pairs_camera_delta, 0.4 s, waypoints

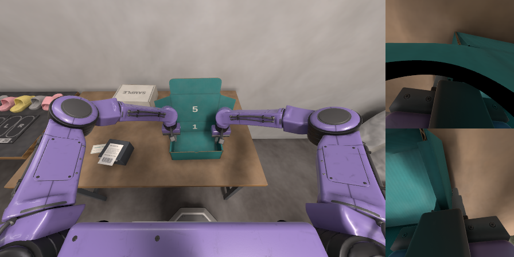R 146 72 754, 0 61 79, 100 -2 2, 13. L -115 62 773, 0 61 79, 100 -3 2, 14. Base. Head 0 53. Camera 673, 0 -61 -79

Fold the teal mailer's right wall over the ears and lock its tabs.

R: position x=+2 y=+13 z=+21 rotation rx=-0.1 ry=+0.0 rz=+0.1 grip=-13 | L: position x=-4 y=+7 z=+10 rotation rx=-0.1 ry=-0.2 rz=+0.1 grip=-3
